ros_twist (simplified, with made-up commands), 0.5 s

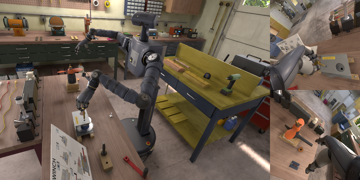R 445 -440 293, -1 0 -100, 100 -1 -1, 96, tips 15 -12 123, 21 106 124, 4 106 125, -13 107 122, -28 104 102. L 583 271 200, 1 -1 -100, -87 -49 0, 11, tips 16 -31 124, 24 -58 125, 6 -56 125, -10 -43 56, -22 -42 51. Base. Camera 678 1021 821, -43 -73 -54, -89 45 11

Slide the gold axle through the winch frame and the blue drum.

right_twist: {linear: {x: 0.000, y: 0.000, z: 0.000}, angular: {x: 0.00, y: 0.00, z: 0.00}}
right_gripper: {position: 0.096}
right_thumb: {thumb_x: 0.000, thumb_y: 0.000, thumb_z: 0.000}
right_index: {index_x: 0.000, index_y: 0.000, index_z: 0.000}
right_middle: {middle_x: 0.000, middle_y: 0.000, middle_z: 0.000}
right_ring: {ring_x: 0.000, ring_y: 0.000, ring_z: 0.000}
right_little: {little_x: 0.000, little_y: 0.000, little_z: 0.000}
left_twist: {linear: {x: -0.001, y: 0.001, z: -0.036}, angular: {x: 0.00, y: 0.00, z: 0.00}}
left_gripper: {position: 0.000}
left_thumb: {thumb_x: 0.000, thumb_y: 0.000, thumb_z: 0.000}
left_index: {index_x: 0.000, index_y: 0.000, index_z: 0.000}
left_middle: {middle_x: 0.000, middle_y: 0.000, middle_z: 0.000}
left_ring: {ring_x: 0.000, ring_y: 0.000, ring_z: 0.000}
left_little: {little_x: 0.000, little_y: 0.000, little_z: 0.000}
cmd_vel: {linear: {x: 0.000, y: 0.000}, angular: {z: 0.000}}
